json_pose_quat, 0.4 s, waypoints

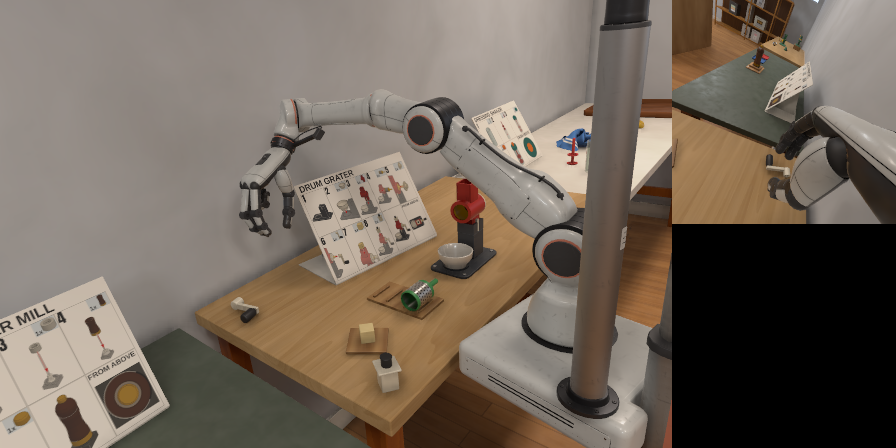R 674 289 1043, -17 5 -98, -5 100 6, 44, tips 22 34 176, 34 99 178, 9 99 178, -14 57 94, -30 55 85. Base. Camera -344 793 1480, 77 -52 -37, -59 -80 -11
{"arm": {"position": [0.674, 0.289, 1.043], "rotation": [0.084, 0.027, -0.996, -0.027], "gripper": 0.044, "thumb": [0.022, 0.034, 0.176], "index": [0.034, 0.099, 0.178], "middle": [0.009, 0.099, 0.178], "ring": [-0.014, 0.057, 0.094], "little": [-0.030, 0.055, 0.085]}, "base": [0.000, 0.000, 0.000]}

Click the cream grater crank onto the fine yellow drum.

{"arm": {"position": [0.715, 0.396, 0.931], "rotation": [-0.065, 0.197, -0.978, -0.018]}}
